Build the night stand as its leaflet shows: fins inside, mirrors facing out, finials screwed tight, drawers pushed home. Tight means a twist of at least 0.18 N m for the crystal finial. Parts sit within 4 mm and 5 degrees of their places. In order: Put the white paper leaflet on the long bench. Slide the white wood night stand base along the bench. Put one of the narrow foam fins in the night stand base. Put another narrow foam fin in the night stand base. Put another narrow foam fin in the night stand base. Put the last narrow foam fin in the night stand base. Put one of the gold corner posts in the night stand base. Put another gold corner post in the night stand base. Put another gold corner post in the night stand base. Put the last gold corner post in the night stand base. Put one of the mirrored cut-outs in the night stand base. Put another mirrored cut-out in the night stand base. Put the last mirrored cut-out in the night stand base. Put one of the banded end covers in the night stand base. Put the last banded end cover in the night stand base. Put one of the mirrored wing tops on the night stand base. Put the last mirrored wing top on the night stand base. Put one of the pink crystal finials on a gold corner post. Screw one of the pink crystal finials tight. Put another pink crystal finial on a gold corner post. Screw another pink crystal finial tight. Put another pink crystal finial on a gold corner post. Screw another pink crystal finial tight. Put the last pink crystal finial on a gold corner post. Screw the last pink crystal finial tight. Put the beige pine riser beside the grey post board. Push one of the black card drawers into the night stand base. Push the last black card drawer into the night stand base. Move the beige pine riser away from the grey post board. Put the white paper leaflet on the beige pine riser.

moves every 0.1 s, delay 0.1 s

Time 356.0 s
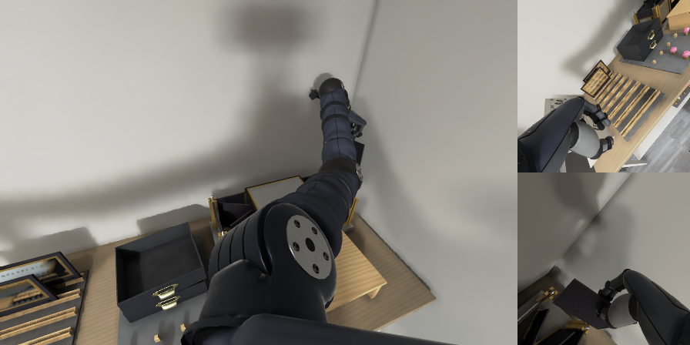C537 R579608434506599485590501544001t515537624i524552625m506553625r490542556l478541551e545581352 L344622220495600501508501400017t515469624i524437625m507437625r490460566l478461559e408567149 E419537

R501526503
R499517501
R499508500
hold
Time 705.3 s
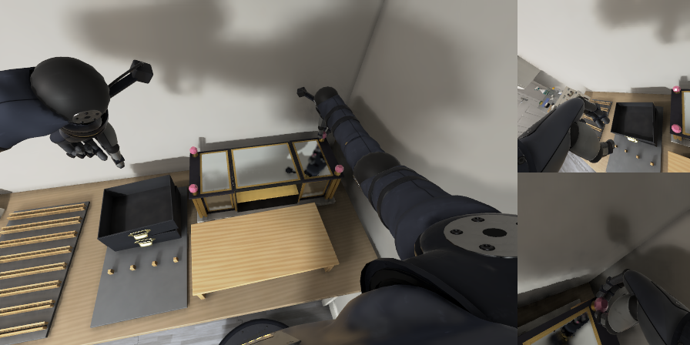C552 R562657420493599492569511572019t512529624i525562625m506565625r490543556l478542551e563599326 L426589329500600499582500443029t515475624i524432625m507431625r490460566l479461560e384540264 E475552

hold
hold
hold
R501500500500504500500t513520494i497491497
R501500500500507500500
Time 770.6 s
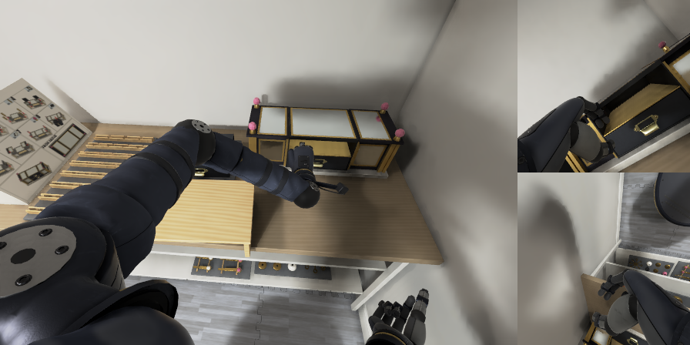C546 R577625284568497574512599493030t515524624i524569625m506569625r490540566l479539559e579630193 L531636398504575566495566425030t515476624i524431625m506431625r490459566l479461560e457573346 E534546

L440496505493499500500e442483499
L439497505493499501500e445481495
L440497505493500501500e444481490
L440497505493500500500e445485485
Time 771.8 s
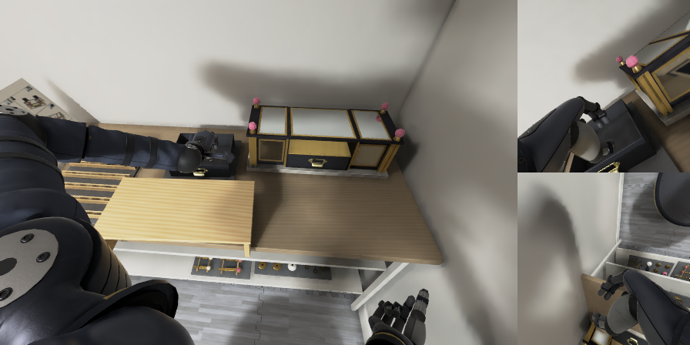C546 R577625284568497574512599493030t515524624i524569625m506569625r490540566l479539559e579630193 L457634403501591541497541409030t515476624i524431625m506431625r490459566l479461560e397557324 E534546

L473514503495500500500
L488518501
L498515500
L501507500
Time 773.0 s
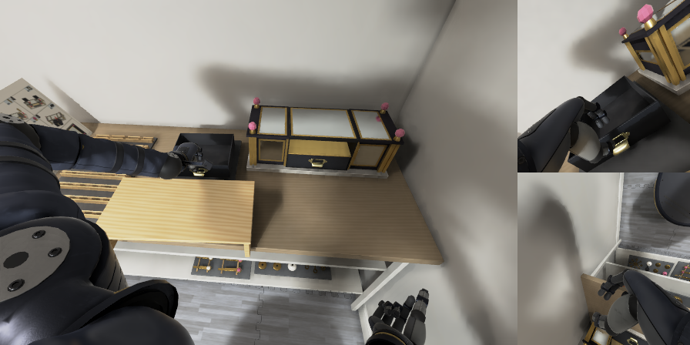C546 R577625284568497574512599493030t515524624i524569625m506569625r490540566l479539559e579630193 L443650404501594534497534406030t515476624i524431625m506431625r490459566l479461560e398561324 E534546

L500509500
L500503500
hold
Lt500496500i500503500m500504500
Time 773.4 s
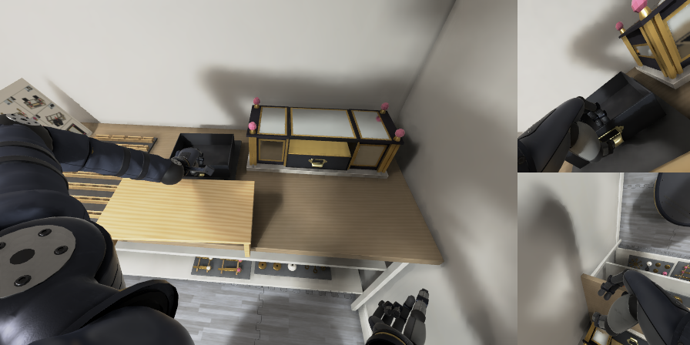C546 R577625284568497574512599493030t515524624i524569625m506569625r490540566l479539559e579630193 L444654404501594534497534406030t515476624i524431625m506431625r490459566l479461560e399561325 E534546

Lm500505500
Lt500496500i500504500m500505500
Lt500496500i500504500m500505500
Lt500496500i500504500m500505500
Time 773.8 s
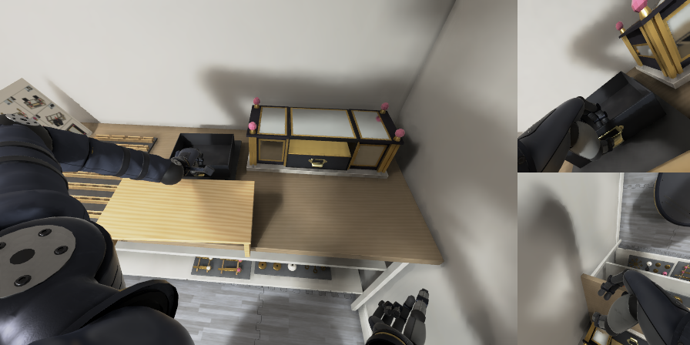C546 R577625284568497574512599493030t515524624i524569625m506569625r490540566l479539559e579630193 L443654404501594534497534406019t515471624i524436625m506437626r490459566l479461560e399561325 E534546

Lt500496500i500504500m500505500
Lt500496500i500504500m500505500
Lt500496500i500504500m500505500
Lt500496500i500504500m500506500
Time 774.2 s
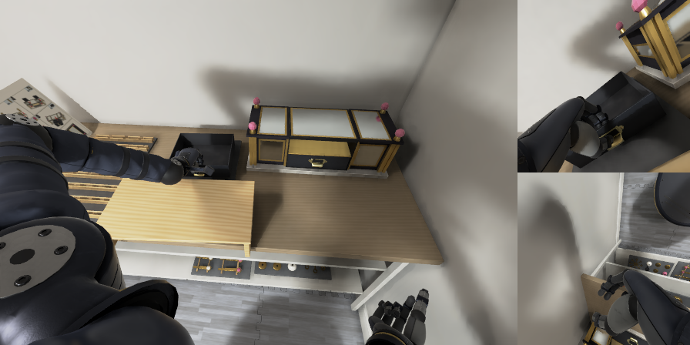C546 R577625284568497574512599493030t515524624i524569625m506569625r490540566l479539559e579630193 L443654404501594534497534406009t515466624i524441625m506443626r490459566l479461560e399561325 E534546

Lt499500500i500504500m500506500
Li500504501
Lt500501500i500504500m500500499
Li499506500
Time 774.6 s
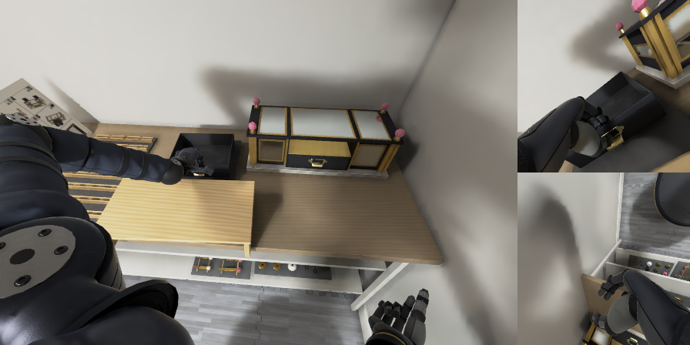C546 R577625284568497574512599493030t515524624i524569625m506569625r490540566l479539559e579630193 L443654404501594534497534406006t515466625i524445626m506447627r490459566l479461560e399561325 E534546

Lt501487496i498505497m500508496r500500499l500500499
Lt502475491i497510495m499514494r500500497l500500497
Lt504467485i497513492m498517491l501500497
Lr500500497
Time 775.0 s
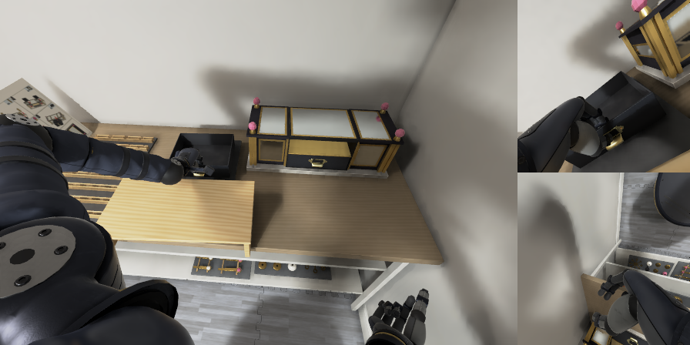C546 R577625284568497574512599493030t515524624i524569625m506569625r490540566l479539559e579630193 L443654404501594534497534406001t515463624i524448625m507448626r490460564l479461557e399561325 E534546

Li496514493m498517490r500500497l501499497
Li495514494
Lm498518490r500500497l500500498
Lr500500497l500500498
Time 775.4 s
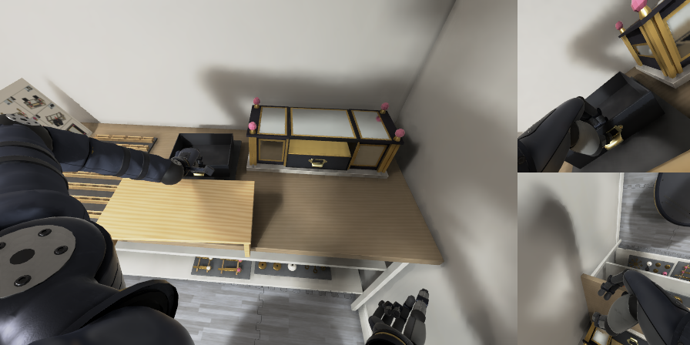C546 R577625284568497574512599493030t515524624i524569625m506569625r490540566l479539559e579630193 L443654404501594534497534406000t515463624i522447625m505448626r490460561l479460555e399561325 E534546

L500498500
L500491499501499500500r500499497l500499498
L500481499503499500500
L501469499504500500500
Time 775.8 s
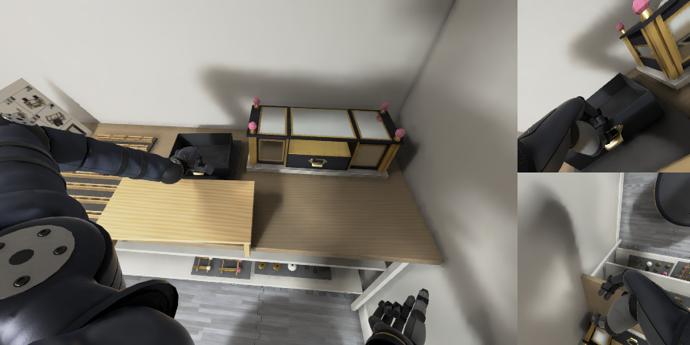C546 R577625284568497574512599493030t515524624i524569625m506569625r490540566l479539559e579630193 L443652404501594535498535406000t515463624i522447625m506448626r490459557l479460552e399561324 E534546

L501459499505500500500m498518489r500499499l500499499
L501455498505500500500
L502454498
L504455498t503470486r499499499
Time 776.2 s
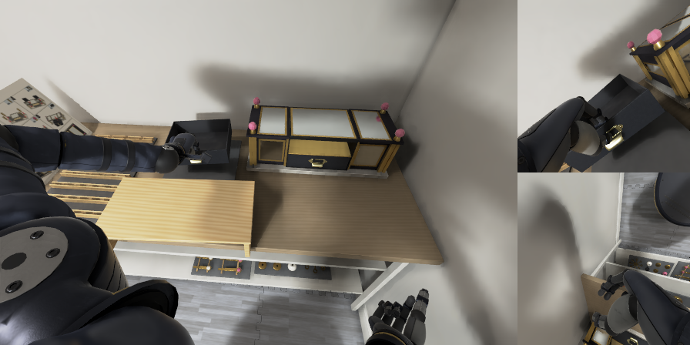C546 R577625284568497574512599493030t515524624i524569625m506569625r490540566l479539559e579630193 L444632404500591541498541409000t515463624i522447625m507448626r490458556l478458551e391557316 E534546

L506455498501501499500
L509456496
L512457494
L516458493
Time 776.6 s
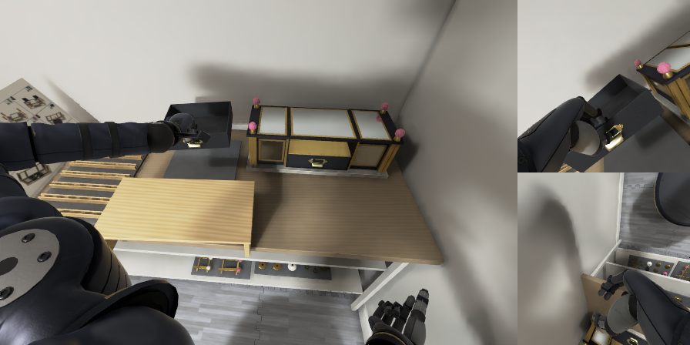C546 R577625284568497574512599493030t515524624i524569625m506569625r490540566l479539559e579630193 L448613402502591541497541409000t515463624i522447625m507448626r490457556l478458551e386555310 E534546

L519459491m497519488r500499500
L522462490
L524464489
L527466487
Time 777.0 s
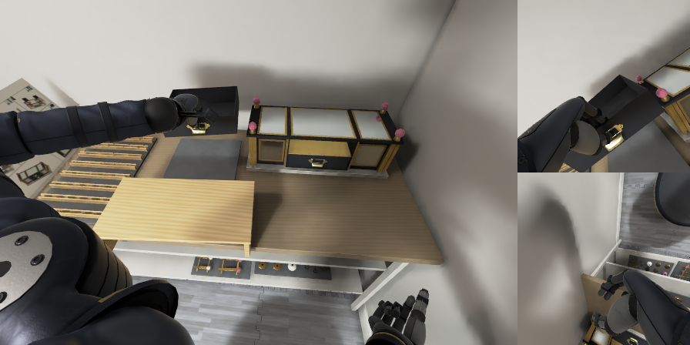C546 R577625284568497574512599493030t515524624i524569625m506569625r490540566l479539559e579630193 L455599398502591541497541409000t515463624i522447625m507448626r490457556l478458551e386554310 E534546

L529468486
L532471485500501501500
L533474484
Re501500500 L535477483501501500500t502471487i498514494e519492522
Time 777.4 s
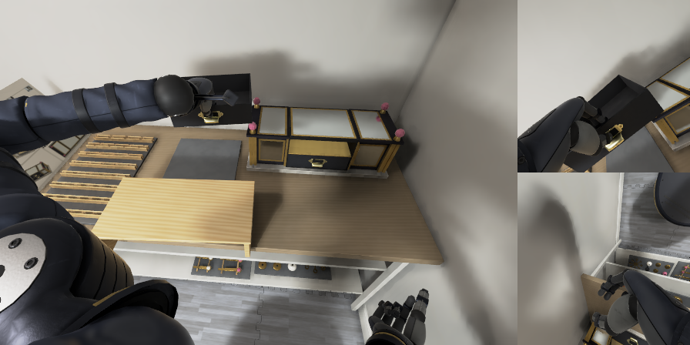C546 R577625284568497574512599493030t515524624i524569625m506569625r490540566l479539559e579630193 L468586392501591541496541409000t515463624i522447625m507448626r490457556l478458551e391554316 E534546

L536479483
L537480483
L538484482t502471486i497512494m497520487
L538485482
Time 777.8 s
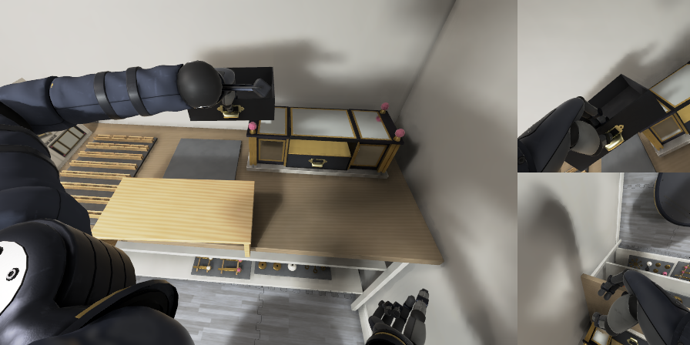C546 R577625284568497574512599493030t515524624i524569625m506569625r490540566l479539559e580630193 L485576384502591541496542409000t515463624i524447625m507448626r490457556l478458551e403549329 E534546

L539488481500501500500e533485523
L540491480
L540492480
L540495481
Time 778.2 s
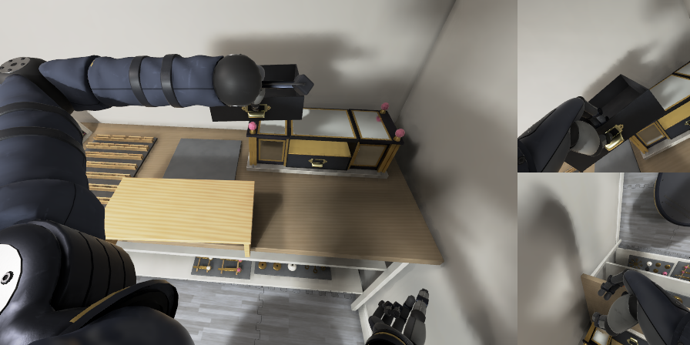C546 R577625284568497574512599493030t515524624i524569625m506569625r490540566l479539559e580630193 L502572376502591541495541409000t515463624i524447625m507448626r490457556l478458551e419543339 E534546

L541497481501501500500
L540500481e545491514
L540502480e547490511
L540504480
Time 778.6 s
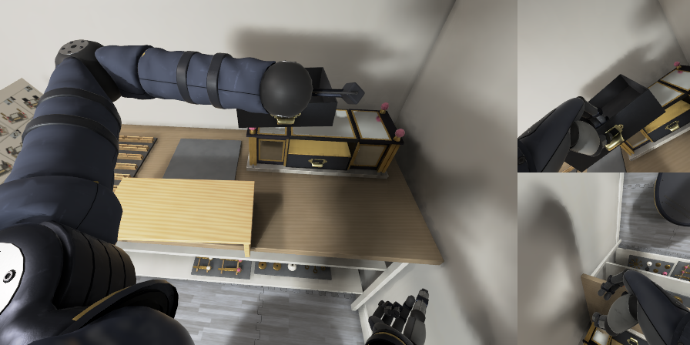C546 R577625284568497574512599493030t515524624i524569625m506569625r490540566l479539559e580630193 L520572368503591541494542409000t515463624i524447625m507448626r490457556l478458551e439540345 E534546

L540506480500501500500
L539510481
L538514482i497512495m497521486e545496500
L536518483501501500500e543484495
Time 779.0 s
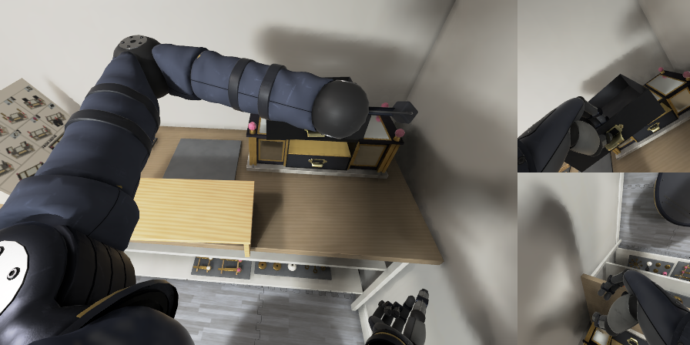C546 R577625284568497574512599493030t515524624i524569625m506569625r490540566l479539559e579630193 L537577359503591541494541409000t515463624i524447625m507448626r490457556l478458551e459539347 E534546

L533521483e541487493
L529527485e537503495
L524533488e531515497
L515536493e523520498
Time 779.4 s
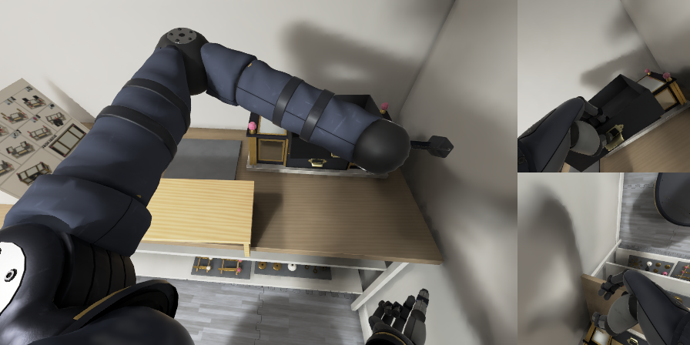C546 R577625284568497574512599493030t515524624i524569625m506569625r490540566l479539559e579630194 L549588354503591541493542409000t515463624i525447625m507448626r490457556l478458551e475539345 E534546

L507536497e514518499
L502534500501501499500
L500531501502501499500
L500530502502500500500t502471487i496511496
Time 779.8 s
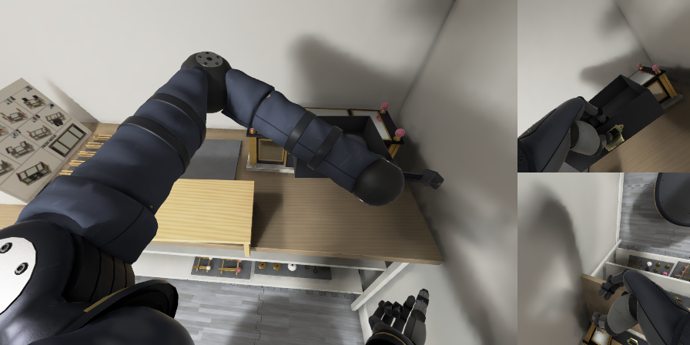C546 R577625284568497574512599493030t515524624i524569625m506569625r490540566l479539559e579630193 L552602353503591542493542410000t515463624i525447625m507448626r490457556l478458551e479545344 E534546

L500530502502500500500
L500531502502500500500e506516499
L500531502502500500500i497512494m498521485e506517498
L500530502502500500500e505518498
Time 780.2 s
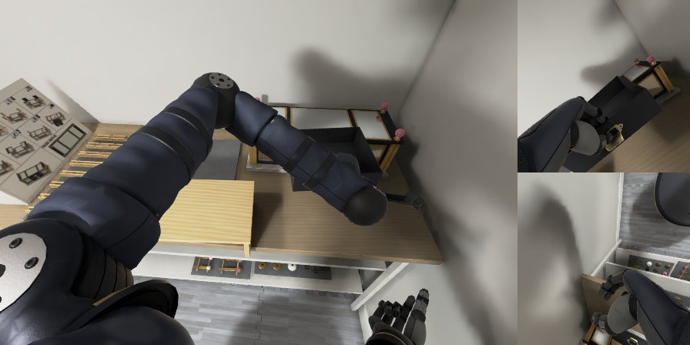C546 R577625284568497574512599493030t515524624i524569625m506569625r490540566l479539559e579630193 L552617354503590544493544411000t515463624i523446625m506449625r490457556l478458551e481555344 E534546

L500530502502500499500e506517497
L500529505503500499500e506515497
L500528508503500500500e504517497
L501524510503500500500e499520498
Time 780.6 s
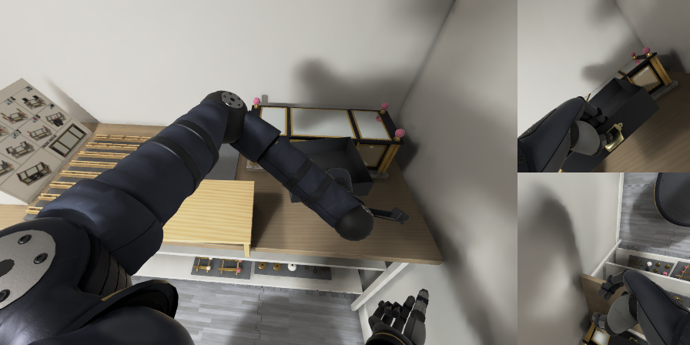C546 R577625284568497574512599493030t515524624i524569625m506569625r490540566l479539559e579630193 L552628356504588547493547412000t516463624i523446625m506449625r490457556l478458551e483560343 E534546

L501517511503500500500
L500509507
hold
hold
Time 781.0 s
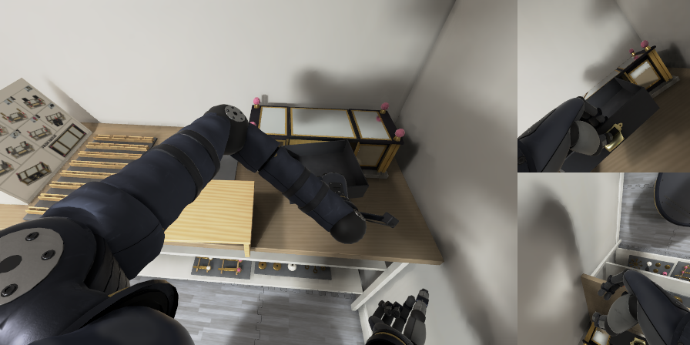C546 R577625284568497574512599493030t515524624i524569625m506569625r490540566l479539559e580630193 L552635360504587549493549413000t516463624i523446625m506449625r490457556l478458551e484567342 E534546

Lt500471487
L500499500501500500500
hold
hold
hold
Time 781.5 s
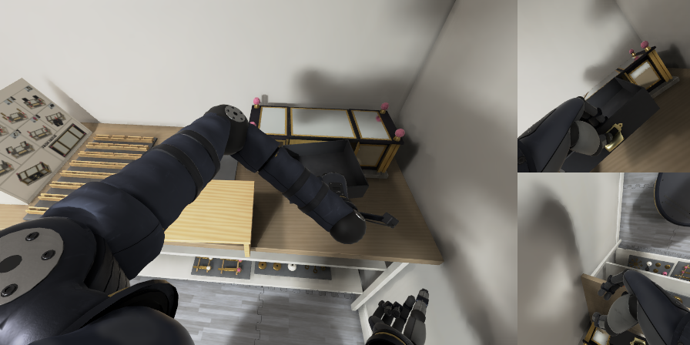C546 R577625284568497574512599493030t515524624i524569625m506569625r490540566l479539559e579630193 L552635360504587549493549413000t515463624i523446625m506449625r490457556l478458551e484567342 E534546

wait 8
Lt499471487i498512496
hold
hold
hold
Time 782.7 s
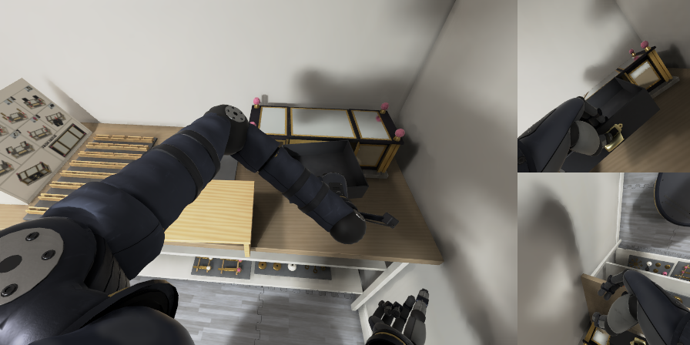C546 R577625284568497574512599493030t515524624i524569625m506569625r490540566l479539559e579630193 L552635360504587549493549413001t515463624i523446626m506449625r490457556l478458551e484567342 E534546

hold
hold
hold
hold
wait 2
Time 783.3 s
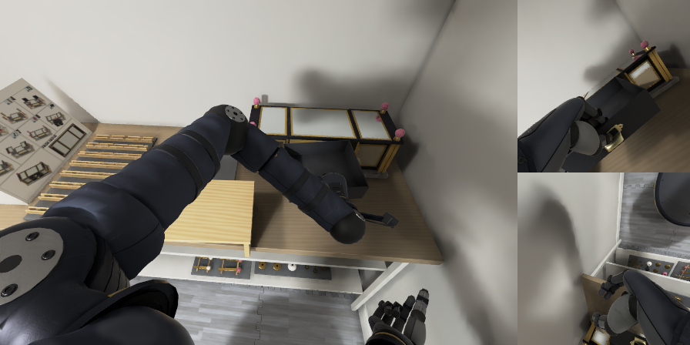C546 R577625284568497574512599493030t515524624i524569625m506569625r490540566l479539559e579630193 L552635360504587549493549413001t515463624i523446626m506449625r490457556l478458551e484567342 E534546

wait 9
L501500499500502500500
L502500498499504500500
L502500497499506501500
L502500498499506501500
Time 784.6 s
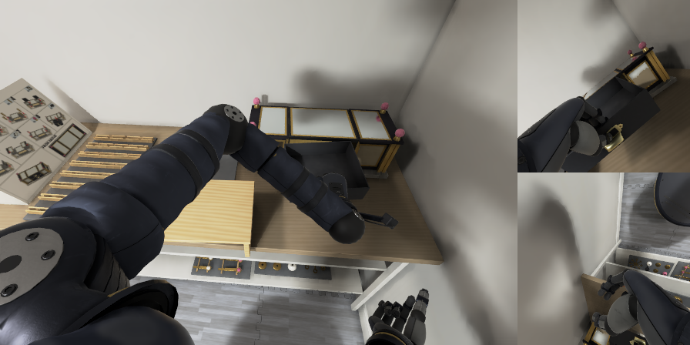C546 R577625284568497574512599493030t515524624i524569625m506569625r490540566l479539559e579630193 L553635359505587548490548413001t515463624i523446626m506449625r490457556l478458551e483567342 E534546

L502501501500504500500
L501502504500502500500
hold
L500500501
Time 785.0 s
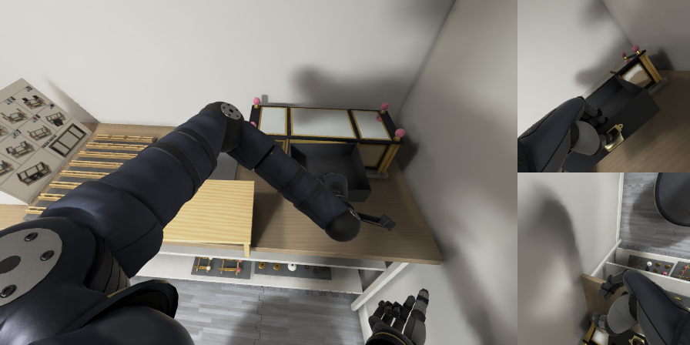C546 R577625284568497574512599493030t515524624i524569625m506569625r490540566l479539559e579630193 L554636360507588547484547413001t515463624i523446626m506449625r490457556l478458551e481566343 E534546

hold
hold
L501501501502500500500t498471486i499510495
L501504503503500501500
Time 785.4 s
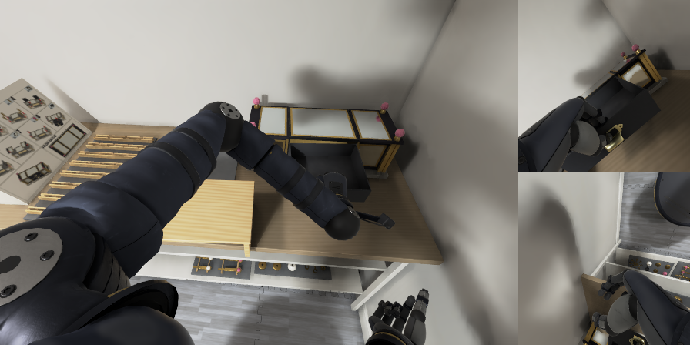C546 R577625284568497574512599493030t515524624i524569625m506569625r490540566l479539559e580630193 L554636360507588547484548413000t515463624i524446626m506449625r490457556l478458551e482566343 E534546

L501504505
L501501507t499471487i498508497m498521485
L502499505
L504500502
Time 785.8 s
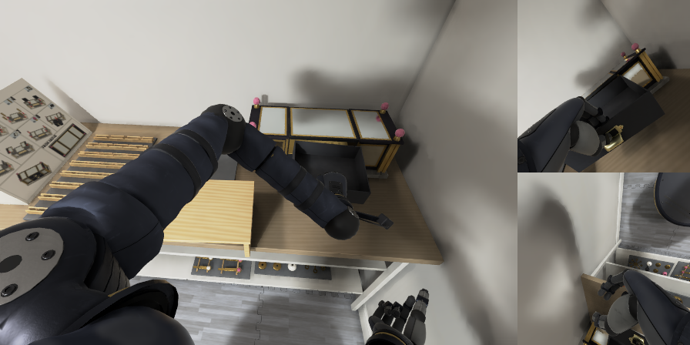C546 R577625284568497574512599493030t515524624i524569625m506569625r490540566l479539559e579630193 L554637363506587548484549414001t514463624i525446625m506449625r490457556l478458551e482567342 E534546

L505500500
L505500500
L501499501501502500500
L496500502501503500500
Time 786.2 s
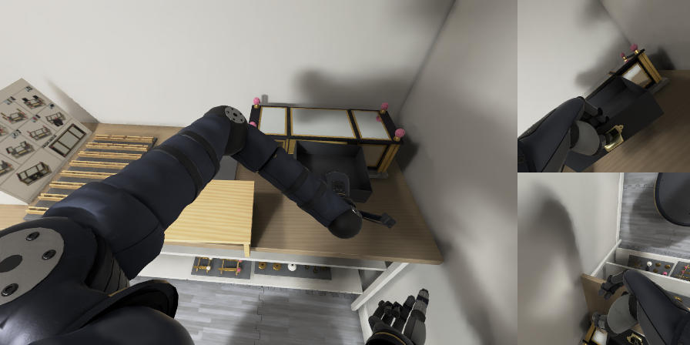C546 R577625284568497574512599493030t515524624i524569625m506569625r490540566l479539559e579630193 L556638363506587548484549414001t514463624i525446625m506449625r490457556l478458551e483567342 E534546

L493500504500503500500e491494504
L493501505500503500500e491494504
L494503505e495498502
L495505505
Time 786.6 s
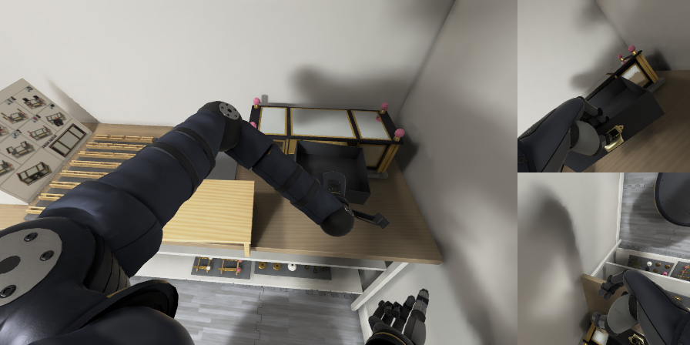C546 R577625284568497574512599493030t515524624i524569625m506569625r490540566l479539559e580630194 L554638364509588548479548415001t514464624i525447625m506449625r490457556l478458551e480566344 E534546

L497503506500500500500t501470486
L498501504498500500500
L498493502496500500500
L499488501494500500500t501471487m497522484
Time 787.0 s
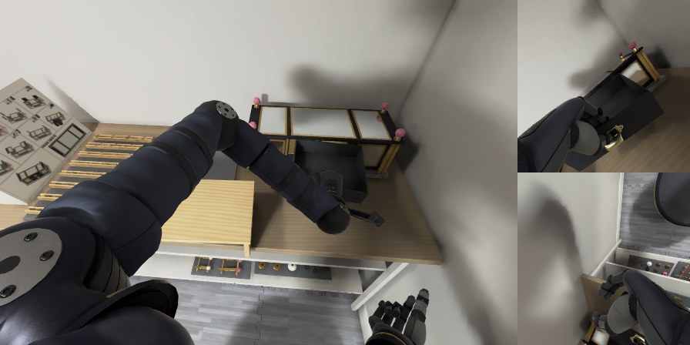C546 R577625284568497574512599493030t515524624i524569625m506569625r490540566l479539559e579630193 L553639365509588546479547414000t514463624i525447625m506449625r490457556l478458551e479566343 E534546

L500487502494500500500
L500488505495500500500
L500492507496500500500
L500495507
